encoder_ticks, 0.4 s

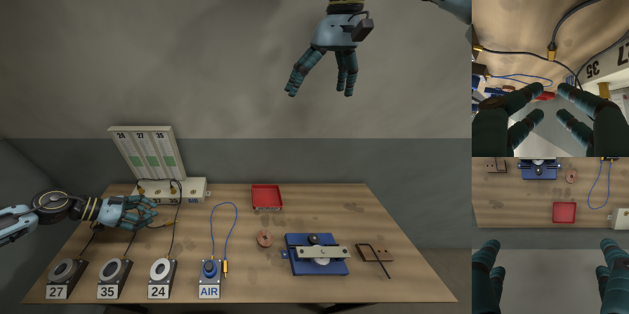R joints 139 14 -132 42 -40 110 109, 532 -203 457, 0 0 -100, 0 100 0, 112, tips 19 -66 131, 19 66 131, -19 66 131, -19 -66 131. L joints 70 96 -92 116 -45 44 15, 408 276 105, 28 -71 -64, 92 40 -4, 15, tips 18 15 131, 19 -16 131, -19 -16 131, -19 15 131. Torso joints 723. Base. Camera 138 1 581, 75 -1 -66, -1 -100 0
3635,2202,544,2530,1596,3298,3292,112,19,-66,131,19,66,131,-19,66,131,-19,-66,131,2845,3135,998,3367,1536,2550,2217,15,18,15,131,19,-16,131,-19,-16,131,-19,15,131,723,0,0,2048

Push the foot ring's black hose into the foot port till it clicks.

3635,2202,544,2531,1596,3298,3293,112,19,-66,131,19,66,131,-19,66,131,-19,-66,131,2853,3138,990,3374,1526,2547,1714,15,18,15,131,19,-15,131,-19,-15,131,-19,16,131,723,0,0,2048
